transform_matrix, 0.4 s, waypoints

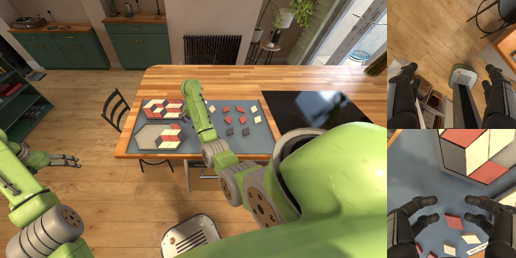R 592 -242 61, 0 0 -100, 89 46 1, 46, tips 19 -31 131, 18 31 130, -18 31 130, -18 -31 131. L 507 381 153, 0 0 -100, 29 -96 0, 126, tips 18 74 147, 18 -74 147, -18 -74 147, -18 74 147. Base. Head -25 53. Camera 102 -31 710, 55 -25 -80, -42 -91 0
right matrix: -0.464 0.886 0.005 0.592 0.886 0.464 0.004 -0.242 0.002 0.006 -1.000 0.061; gripper: 0.046; thumb: 0.019 -0.031 0.131; index: 0.018 0.031 0.130; middle: -0.018 0.031 0.130; ring: -0.018 -0.031 0.131
left matrix: 0.956 0.293 0.000 0.507 0.293 -0.956 0.000 0.381 0.000 0.000 -1.000 0.153; gripper: 0.126; thumb: 0.018 0.074 0.147; index: 0.018 -0.074 0.147; middle: -0.018 -0.074 0.147; ring: -0.018 0.074 0.147
base: 0.000 0.000 0.000
head: -0.431 0.918

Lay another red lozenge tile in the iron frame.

right matrix: -0.795 0.606 -0.004 0.568 0.606 0.795 0.000 -0.405 0.003 -0.003 -1.000 0.059; index: 0.018 0.031 0.131; ring: -0.018 -0.031 0.130
left matrix: 0.956 0.293 -0.001 0.508 0.293 -0.956 0.000 0.381 -0.001 0.000 -1.000 0.153
